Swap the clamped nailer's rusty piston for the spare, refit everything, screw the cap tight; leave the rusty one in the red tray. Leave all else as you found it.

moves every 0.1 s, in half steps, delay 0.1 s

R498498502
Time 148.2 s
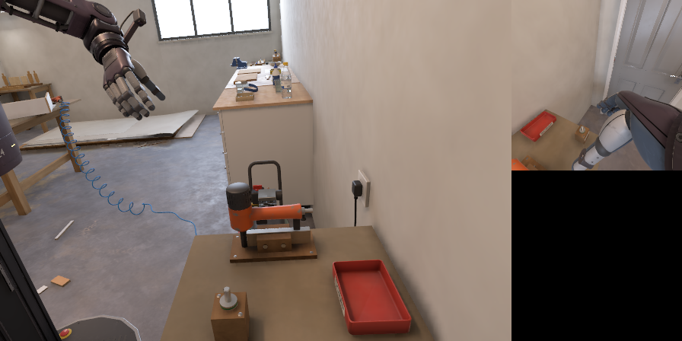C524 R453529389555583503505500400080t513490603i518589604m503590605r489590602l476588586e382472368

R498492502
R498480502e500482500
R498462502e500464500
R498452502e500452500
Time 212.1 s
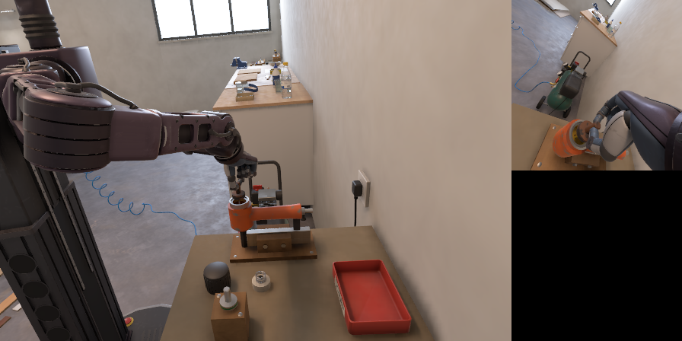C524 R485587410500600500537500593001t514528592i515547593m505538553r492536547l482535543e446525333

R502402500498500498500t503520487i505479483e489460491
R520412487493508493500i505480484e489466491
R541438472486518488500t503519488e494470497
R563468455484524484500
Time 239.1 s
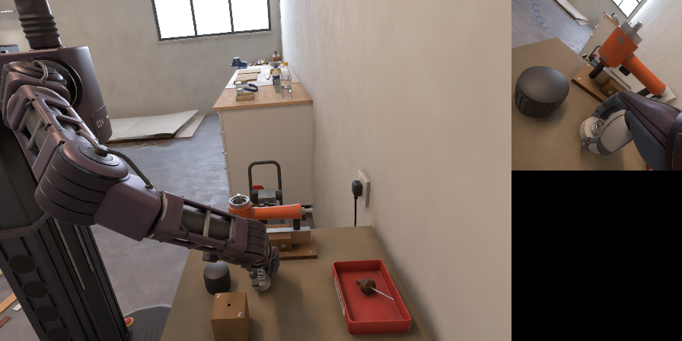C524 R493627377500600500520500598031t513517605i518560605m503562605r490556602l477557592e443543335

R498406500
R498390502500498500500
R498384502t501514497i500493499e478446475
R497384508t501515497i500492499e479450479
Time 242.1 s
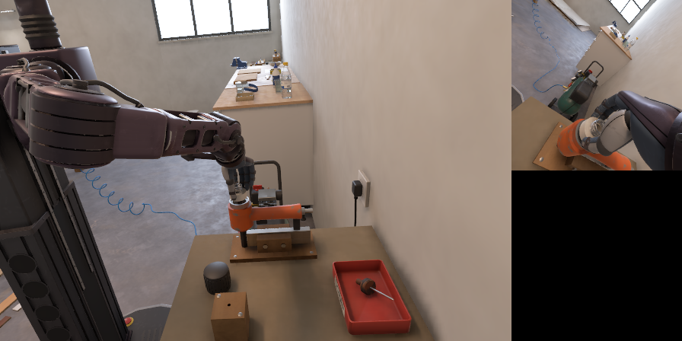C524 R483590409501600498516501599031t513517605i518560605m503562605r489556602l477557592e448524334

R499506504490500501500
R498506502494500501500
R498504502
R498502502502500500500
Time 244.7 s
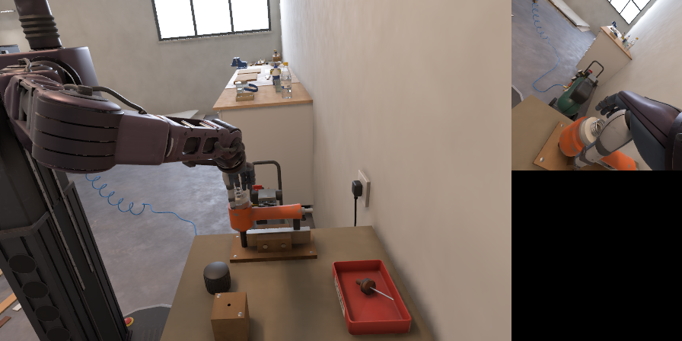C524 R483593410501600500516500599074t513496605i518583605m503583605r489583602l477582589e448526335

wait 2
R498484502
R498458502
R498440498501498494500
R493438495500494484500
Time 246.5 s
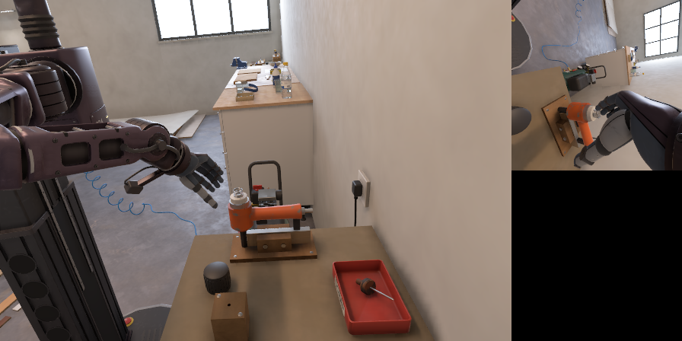C524 R472581387557582501485509598074t512496605i518583605m503583605r489583602l477583588e411524317

R490560471483476524500
R496560482488478532500
R501558492490482534500
R501556496492484533500
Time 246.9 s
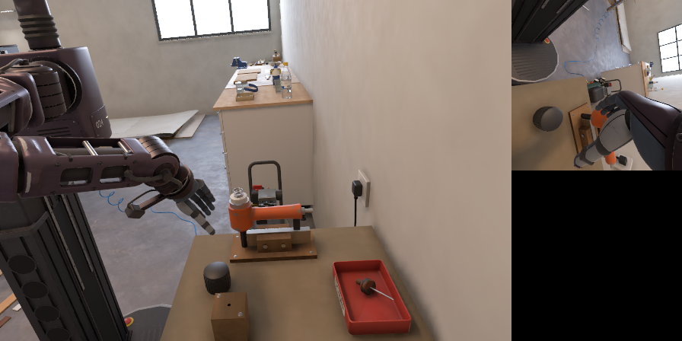C524 R469592379546589501467516593074t512496605i518583605m503583605r489583602l477583588e414524317

R504552499493486535500e576508526
R504550501495486537500
R506546501495486537500
R504546501497486535500
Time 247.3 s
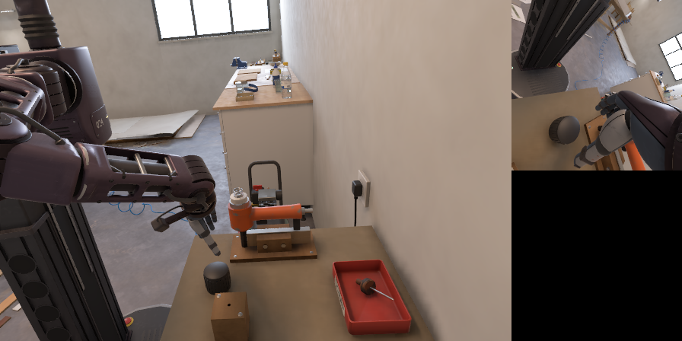C524 R469603378523597501453510588074t512496605i518583605m503583605r489583602l477583588e428526322

R503540504498488529500
R501534504499492520500
R500522502498496512500
hold
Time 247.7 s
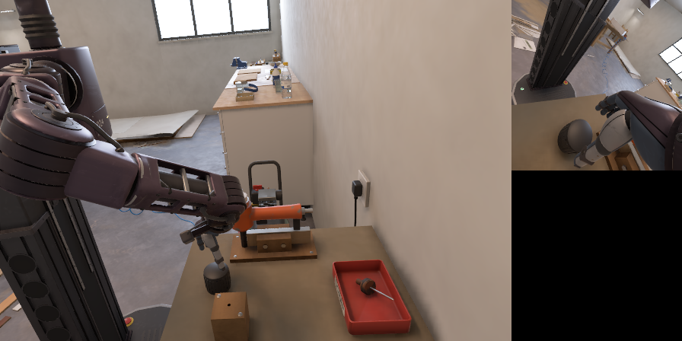C524 R470612379502600501445501584074t512496605i518583605m503583605r489583602l477583588e440531329

hold
hold
R498520502t500501500i500498500m500499500r500499500l500499500
R498542502t500506501i499495501m500498500
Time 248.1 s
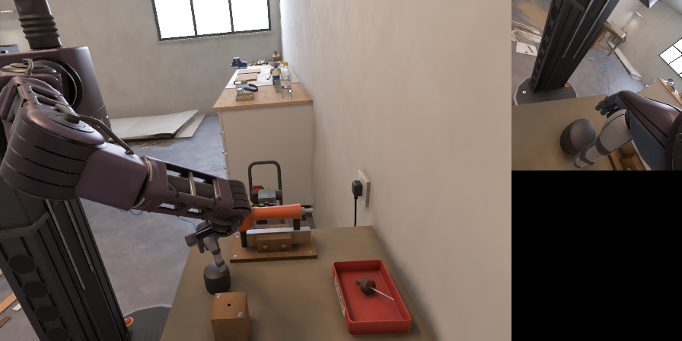C524 R469613379500600500445500583074t512496605i518583605m503583605r489583602l477583588e441531330

R498550502t500501500i500498500m500499500e514520514
R498542500t500506501i500496501m500498500e512516513
R498536500t500499500i500501500m500499500e512516513
R498532500t500506500i500498500m500497500
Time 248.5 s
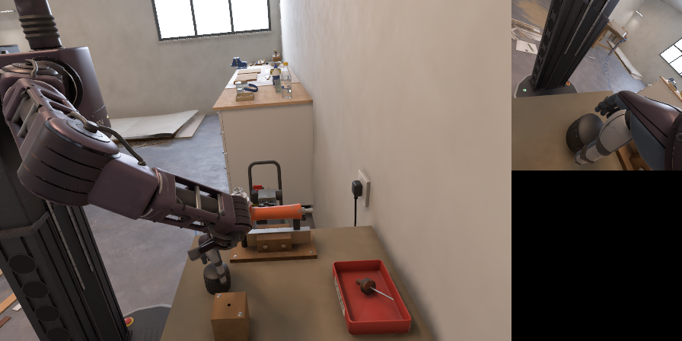C524 R469622379500600500445500583068t513499605i518579606m503582605r489582602l477582588e444535333

R498520502t500496499i500503499m500501500l500499501
hold
Rt500495499
Rl500501500
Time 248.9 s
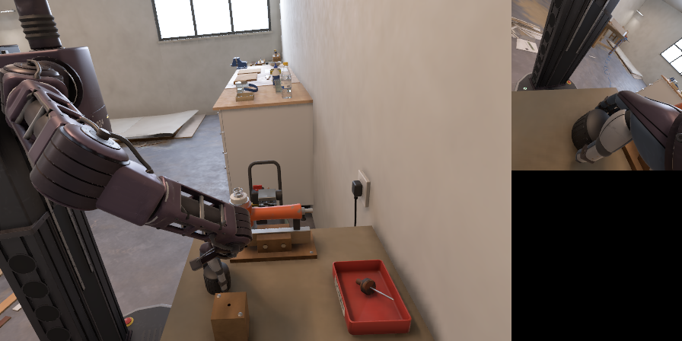C524 R469626379500600500445500583069t512499605i518580605m503581605r489582602l477582589e445537334

hold
Rt500504500i500494500m500495500r500495500l500496502
hold
Ri500494500m500495500r500495500l500495502
Rt500503500i500494500m500495500r500495500l500495501
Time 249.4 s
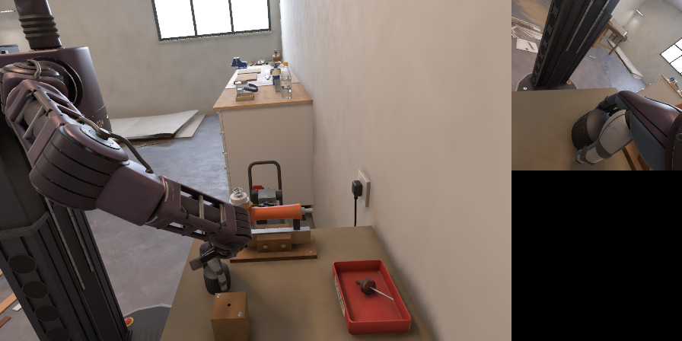C524 R469626379500600500445500583063t513501605i518576605m503578605r489578602l477578591e445537334

Rt500503500i500494500m500495500r500495500l500495501
Rt500503500i500494500m500495500r500495500l500495500
Rt500503500i500495500m500495500r500495500l500499499
Rt500503500i500495500m500495500r500495500l499501499
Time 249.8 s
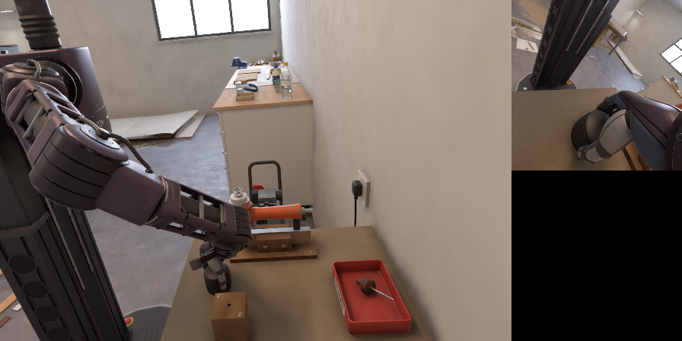C524 R469626379500600500445500583054t513504605i518570605m503572605r489573602l478569593e445537334

Rt500498500i500500501m500495500r500495500l499502498
Rt500499500i500499500m500500499r500494500l499500498
Rt500513499i500494499m500498499l500497498
Rt501528497i499487498m500495499l500497499
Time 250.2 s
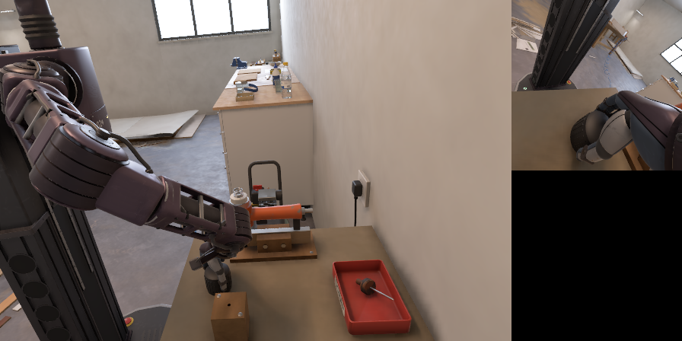C524 R469626379500600500445500583053t513502605i518568606m503569605r490566602l477568592e445537334

Rt502535494i499483497m500491499
Rt502532494m500490498r500495499
R498490502t502533493i500479496m501487498l500497500
R500470502
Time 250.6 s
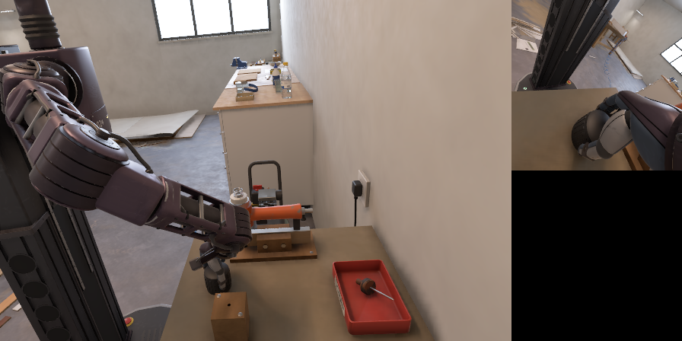C524 R469626379500600500445500583049t513507605i517568605m503570605r489565602l477566591e445537334

R500444500500496500500
R498420502500490500500
R498402502500482500500
R498392502500476500500e483454482
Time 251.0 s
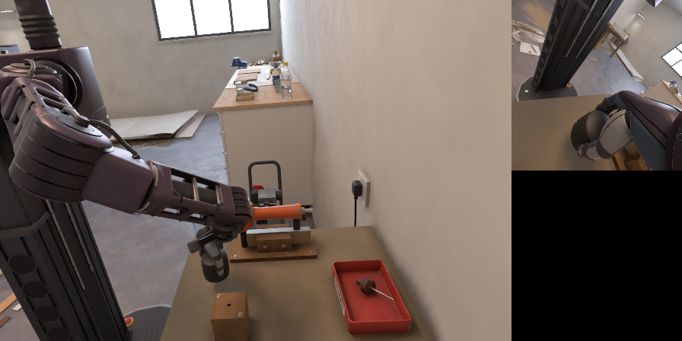C524 R469614379500600500441500581048t513507605i519567605m504569605r489564602l477563591e443533331

R500390502500474500500e490458489
R501390506500474502500e495458493
R506392515500472502500
R512396531500468500500
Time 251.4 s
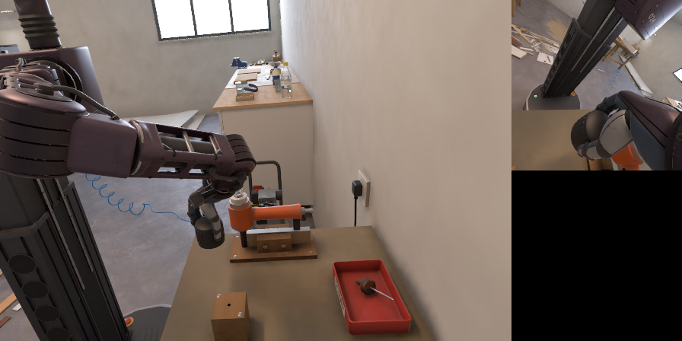C524 R469592379500600500427500569048t513507605i519567605m504569605r489563602l477563591e440524329

R525412551500466500500e555432547
R536438574500464500500e579418576
R546462589498468500500e585432596
R547484599498470502500e580464602
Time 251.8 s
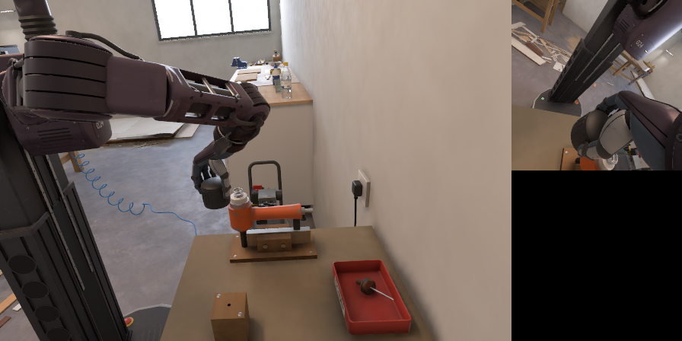C524 R475576390500600500413500549048t513507605i519567605m504569605r489563602l477563591e449512337

R544508591500472500500e570488602
R536530576502472500500e559506595
R523544549500478500500e539520567
R509544523500488498500e521522536
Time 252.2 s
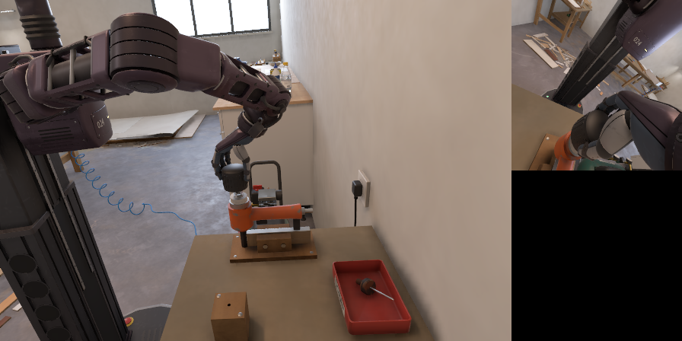C524 R484579407499600500405499532048t513507605i519567605m504569605r489563602l477563591e464508357

R499538506e508518511
R496532501
R496524501500500500500
R498512502
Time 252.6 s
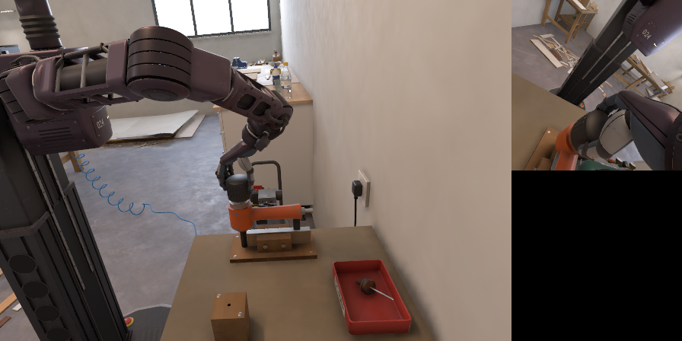C524 R484587408500600500404500529048t513507605i519567605m504569605r489563602l477563591e467512363

hold
hold
hold
R492500503499500496500t500533492i498481496m500488497r501496500
R488500504499500492500
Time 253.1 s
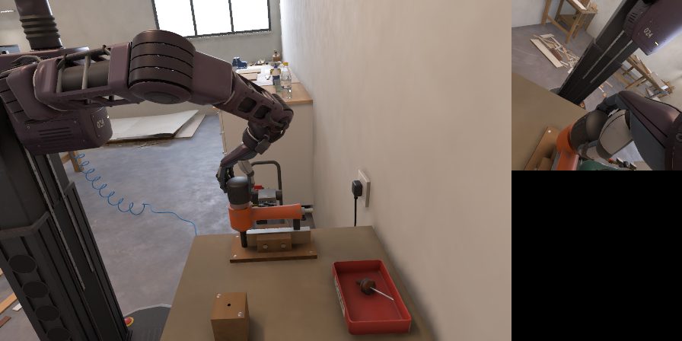C524 R484588408500600500404500528048t513507605i519567605m504569605r489563602l477563591e468513363

R488502504499500490500
R490502503499500490500
R494502503
R498502502
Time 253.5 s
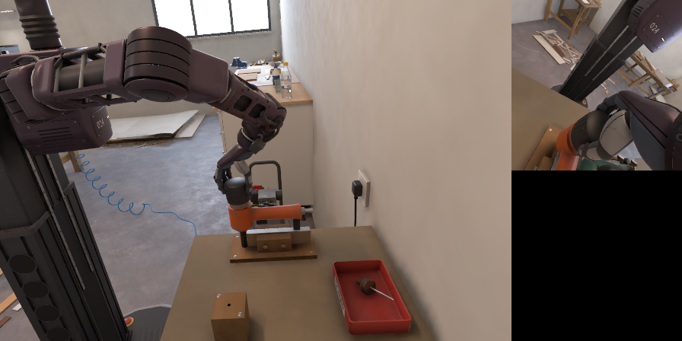C524 R483588408506600499404506528048t513506604i518567605m503569605r489563602l477563591e467512361

R502502500500500502500
R504500499501500504500
R506500499501500506500
R504500501503500508500
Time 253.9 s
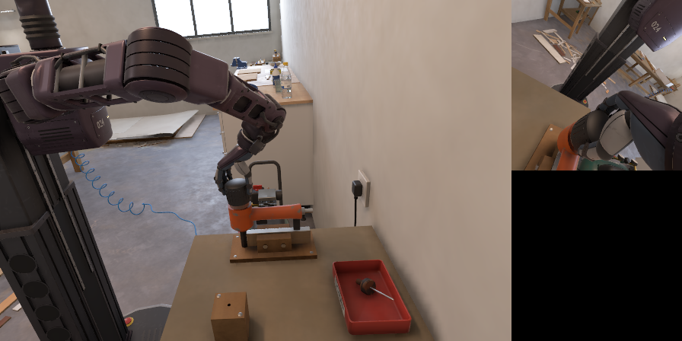C524 R483589408505600499404505528048t513507604i518567605m503569605r489563602l477563591e467513361

R502502502503500508500r501495499
R500504500
R498506500500500502500
R498506502
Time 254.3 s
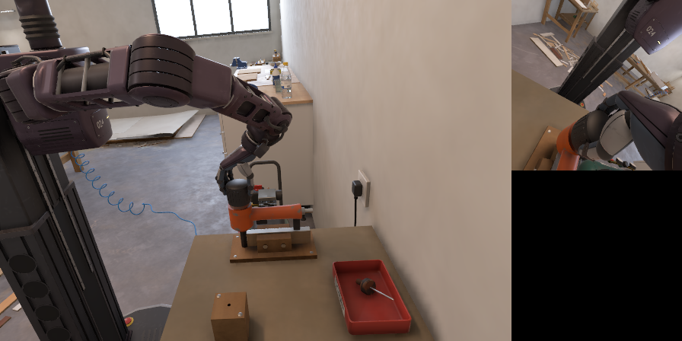C524 R484589408500600501404500528048t513507604i518567605m503569605r489563602l477563591e468515362

hold
hold
hold
R500498502498508500500
R498498502498546500500
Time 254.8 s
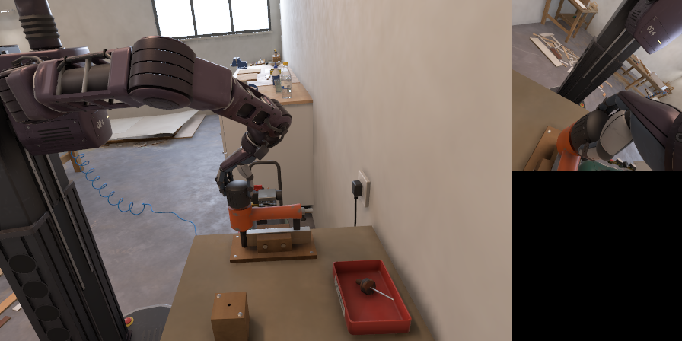C524 R484590408500600501404500528048t513507604i518567605m503569605r489563602l477563591e468515363

R498500502498588500500e464514428
R496500503500612500500e447526404
R498500502500618500500
R499500504500620500500
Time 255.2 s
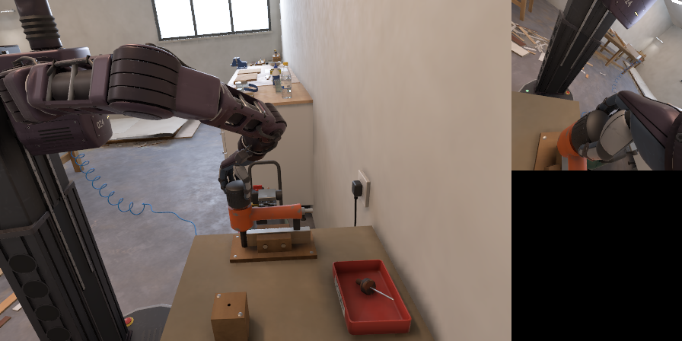C524 R483590409500600500429500570048t512507604i518567605m503569605r489564602l477563591e462518351

R501500504500618498500e445494435
R500500502502598498500
R500500502502576500500
R500500500500564500500
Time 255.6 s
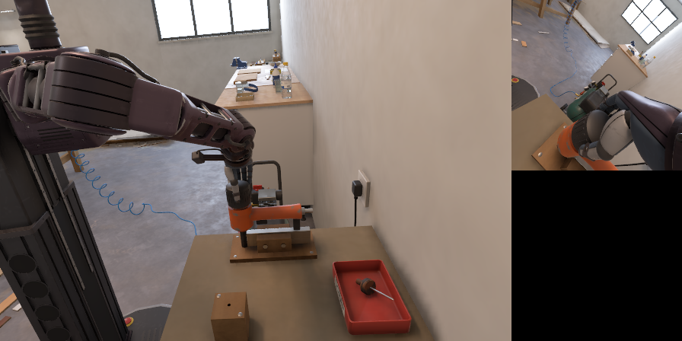C524 R483590410501600499497501600048t512507604i518567605m503569605r489564602l477563591e452517339

R500500500500562500500e492472497
R498500500500560502500e486506488
R498500500500560502500
R498500500500562500500
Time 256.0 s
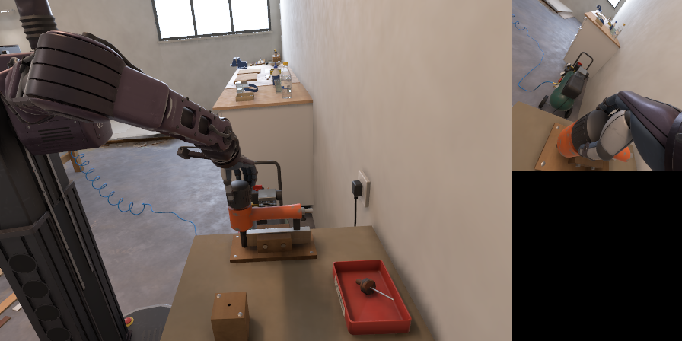C524 R483590410500600500538500592048t512507604i518567605m503569605r489564602l477563591e450513337

R498500500500568500500
R500500500500588500500
R502500500498606500500
R502500500500618498500
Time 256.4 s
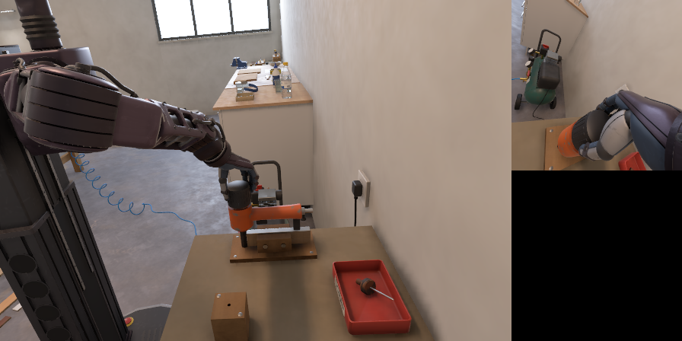C524 R484590410499600500577501564048t512507604i518568605m503570605r489564602l477563591e448521335

R500500500500618500500e566504574
R498500502500606500500
R498500502498594500500e583378636
R498498498498594500500e565372653
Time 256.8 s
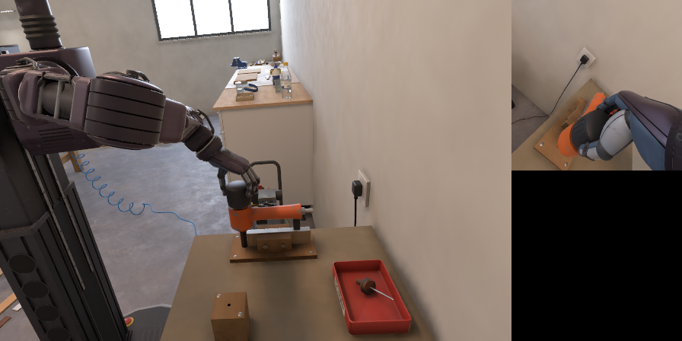C524 R485590410499600501600501493048t512507604i518567605m503569605r489564602l477563591e460522348

R499498496496604501500t503532494i499479496m500486497e542398650
R499498496498614500500e523440628
R497498494498620500500e512458609
R496498497498604500500e504466590
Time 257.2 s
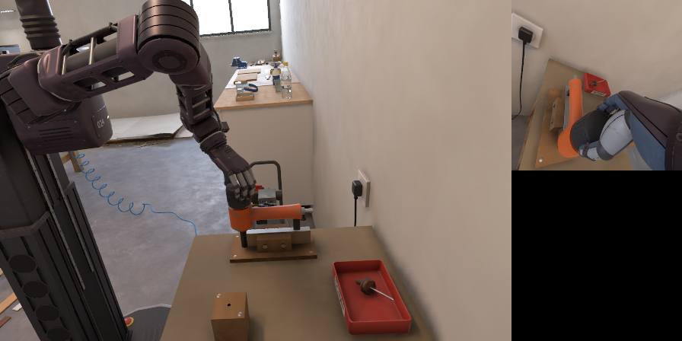C524 R486590410500600501572501431048t512507604i518567605m503569605r489564602l477563591e470502376

R496498501498562500500
hold
hold
hold
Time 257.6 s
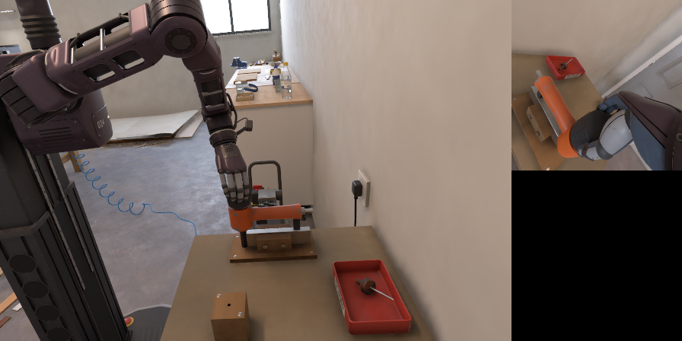C524 R486590409500600500532500405048t513506605i518567605m503568605r489563602l477563591e470498387

Rt500521498i499488499m501493499r501497499e499494508
Rt500504500i500498500m500499500r500499500e498488514
Rt500498500i500502500m500502500r500502500l500502500
R495498505500490500500t500496500i500503500m500503500r500504500l500504500
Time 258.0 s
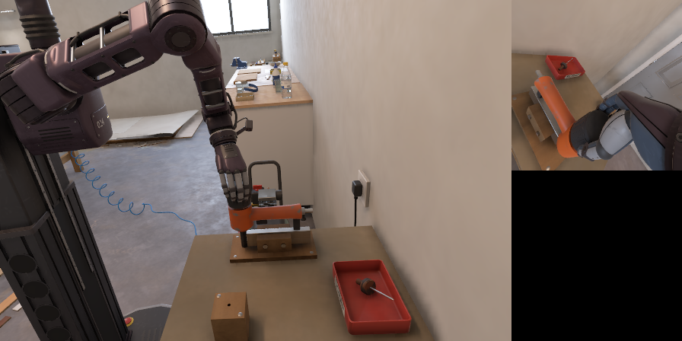C524 R486590409500600500532500405050t513506605i518568606m503569605r489563602l477563591e470497389

R497500504500452500500t500493500i500508500m500507500r500512500l500509500
R497500504500412500500t499495500i500508500m500508500r500515499l500513499
R494498503500388500500t499498500m500505500r500510500e491492445
R494498503500384500500t499502500i500502500m500501500r500503500l500504500e488510411
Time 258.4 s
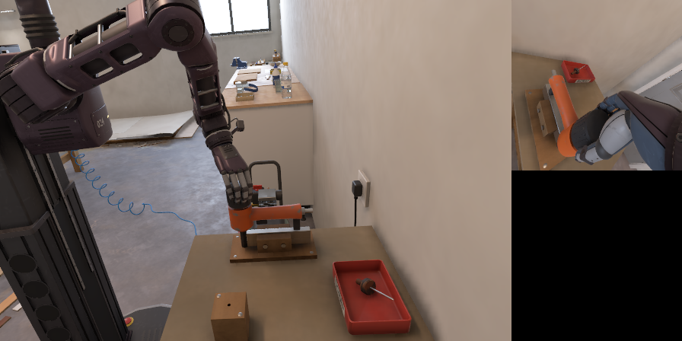C524 R485591410499600500559500419063t513500605i518575606m503576605r489574602l477572592e469495387

R494500503502384500500e482528377
R494500503502384500500i500499500l500501500e467538361
R494498503502384498500e453542355
R494498501500384498500e440540367
